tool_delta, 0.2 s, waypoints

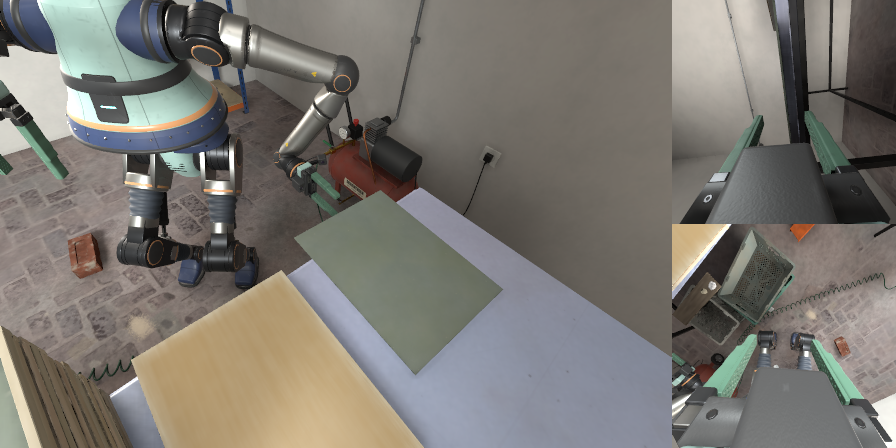R -468 350 400, 0 100 0, -100 0 6, 80. L 28 587 581, 64 2 -77, 1 100 3, 61. Camera 594, 4 75 66, 100 -6 0

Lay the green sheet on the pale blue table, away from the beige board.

R500500500 L500501470500500500519
